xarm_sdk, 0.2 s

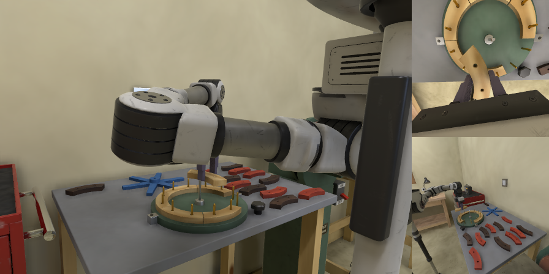R 571 70 137, 0 0 -100, 20 -98 0, 37. Base. Camera -7 499 351, 80 -58 -15, -59 -81 3
arm.set_servo_cartesian([570.9, 69.8, 136.6, -179.8, 0.0, 11.8])
arm.set_gripper_position(286)
base.move(0.0, 0.0, 0.0)

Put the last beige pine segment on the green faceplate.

arm.set_servo_cartesian([579.3, 11.5, 132.6, -180.3, -0.1, -7.7])
arm.set_gripper_position(0)
base.move(0.0, 0.1, 0.0)
